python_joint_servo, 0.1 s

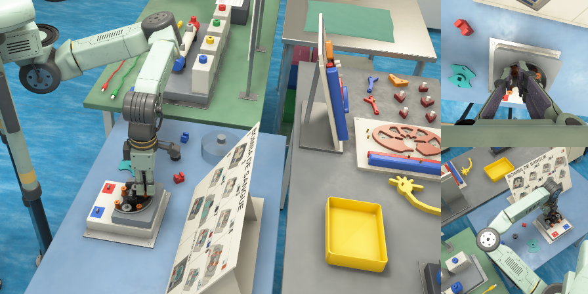R joints 18 108 84 108 71 90 -98, 347 -448 91, 0 0 -100, -49 -87 0, 12. Torso joints 616. Base. Camera 41 -1254 975, 41 63 -66, 86 -50 6
arm.servo_j([0.320, 1.878, 1.472, 1.887, 1.246, 1.562, -1.712])
arm.gripper.move(0.012)
torso.move(0.616)
base.move(0.000, 0.000, 0.000)

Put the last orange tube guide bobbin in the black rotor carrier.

arm.gripper.move(0.027)
